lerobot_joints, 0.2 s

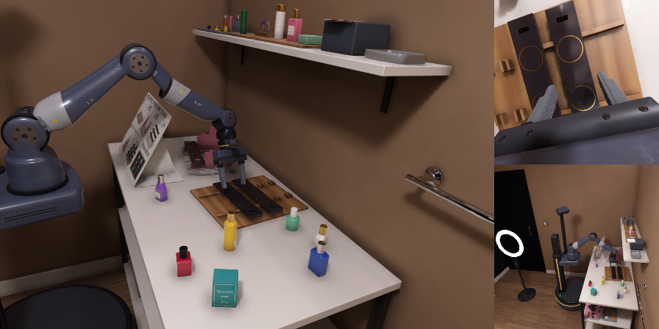R joints 14 63 57 -28 60 94, 625 -228 71, -3 -40 -91, -100 6 1, 66. Torso joints 499. Base. Camera 8 -1103 605, 56 73 -40, 81 -58 7
{"j1.pos": 13.6, "j2.pos": 62.8, "j3.pos": 56.8, "j4.pos": -27.6, "j5.pos": 59.5, "j6.pos": 94.0, "grip.pos": 60, "t1.pos": 499.1, "forward.pos": 0.0, "left.pos": 0.0, "turn_left.pos": 0.0}

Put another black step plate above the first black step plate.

{"j1.pos": 14.4, "j2.pos": 65.1, "j3.pos": 56.6, "j4.pos": -28.7, "j5.pos": 57.2, "j6.pos": 94.7, "grip.pos": 60, "t1.pos": 499.1, "forward.pos": 0.0, "left.pos": 0.1, "turn_left.pos": 0.0}
